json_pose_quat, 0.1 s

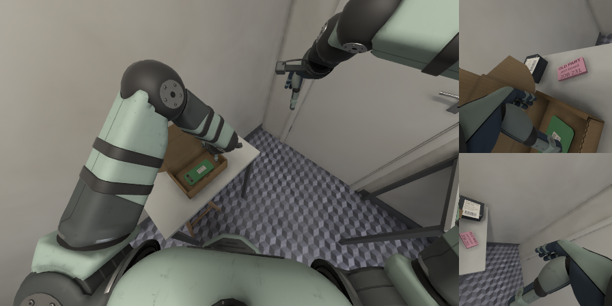R 533 -133 405, 0 0 -100, 100 0 0, 81, tips 13 -10 103, 18 89 104, 3 90 105, -11 90 102. L 504 124 113, -5 8 -100, -85 -52 0, 79, tips 13 7 104, 18 -85 105, 3 -85 105, -11 -86 102. Base. Head 6 56. Camera 126 6 684, 55 6 -83, 10 -100 0
{"right": {"position": [0.533, -0.133, 0.405], "rotation": [0.001, -0.707, -0.707, 0.001], "gripper": 0.081, "thumb": [0.013, -0.010, 0.103], "index": [0.018, 0.089, 0.104], "middle": [0.003, 0.090, 0.105], "ring": [-0.011, 0.090, 0.102]}, "left": {"position": [0.504, 0.124, 0.113], "rotation": [0.021, -0.872, 0.488, 0.041], "gripper": 0.079, "thumb": [0.013, 0.007, 0.104], "index": [0.018, -0.085, 0.105], "middle": [0.003, -0.085, 0.105], "ring": [-0.011, -0.086, 0.102]}, "base": [0.000, 0.000, 0.000], "head": [0.099, 0.977]}

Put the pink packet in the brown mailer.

{"right": {"rotation": [0.000, -0.707, -0.707, 0.001]}, "left": {"position": [0.530, 0.097, 0.115], "rotation": [0.018, -0.831, 0.555, 0.034], "thumb": [0.013, 0.006, 0.104], "index": [0.018, -0.085, 0.106], "ring": [-0.011, -0.087, 0.102]}}
